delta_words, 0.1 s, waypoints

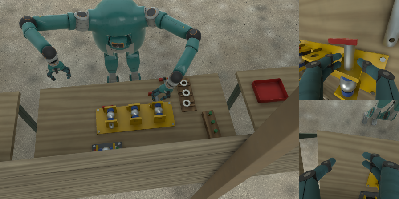R -512 1354 912, 0 100 0, 95 0 30, 66, tips 0 -42 146, 12 41 147, -12 41 147. L 88 1476 839, -41 91 -9, 90 42 10, 38, tips 0 28 145, 12 -26 146, -12 -27 146. Base. Camera 1558, 2 87 49, 100 -2 0

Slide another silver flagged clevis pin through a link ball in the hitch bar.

R up 1 open 1t500500500i500501500m500501500 L right 6 up 14 away 1 tipaway 0 open 8t500504500i500495501m500496500 B499500500
